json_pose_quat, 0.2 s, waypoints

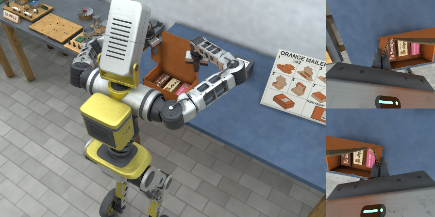R 519 -101 177, 24 8 -97, 33 -94 0, 2. L 535 160 178, 23 -11 -97, -44 -90 0, 2. Base. Camera -628 -593 1285, 56 34 -75, 51 -86 -1
{"right": {"position": [0.519, -0.101, 0.177], "rotation": [0.020, -0.978, -0.166, -0.124], "gripper": 0.002}, "left": {"position": [0.535, 0.160, 0.178], "rotation": [0.029, 0.966, -0.226, 0.125], "gripper": 0.002}, "base": [0.000, 0.000, 0.000]}

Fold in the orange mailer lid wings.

{"right": {"position": [0.515, -0.090, 0.176], "rotation": [0.004, -0.991, -0.043, -0.129], "gripper": 0.000}, "left": {"position": [0.529, 0.150, 0.177], "rotation": [0.013, 0.986, -0.105, 0.130], "gripper": 0.000}}
